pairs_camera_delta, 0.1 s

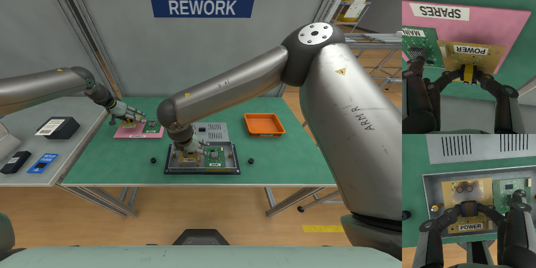R -51 72 608, 5 37 93, 100 -2 -4, 23, tips 0 -21 144, 23 85 143, 0 20 146, -23 79 145. L -408 -85 756, 6 37 93, -100 3 6, 23, tips 0 20 144, 23 -83 143, 0 -20 146, -23 -83 143. Base. Head 0 48. Camera 580, 0 -67 -75

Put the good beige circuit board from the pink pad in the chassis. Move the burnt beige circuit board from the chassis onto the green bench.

R: position x=+23 y=-9 z=-7 grip=-14 thumb thumb_x=+0 thumb_y=+33 thumb_z=-19 index index_x=+0 index_y=+3 index_z=-3 middle middle_x=+0 middle_y=-49 middle_z=-33 ring ring_x=+0 ring_y=-1 ring_z=+0 | L: position x=+26 y=+5 z=-18 rotation rx=+0.0 ry=+0.1 rz=+0.0 grip=-15 thumb thumb_x=+0 thumb_y=-34 thumb_z=-19 index index_x=+0 index_y=+5 index_z=+2 middle middle_x=+0 middle_y=+48 middle_z=-33 ring ring_x=+0 ring_y=+3 ring_z=+1 | base forward=+0 left=+0 turn_left=+0.0
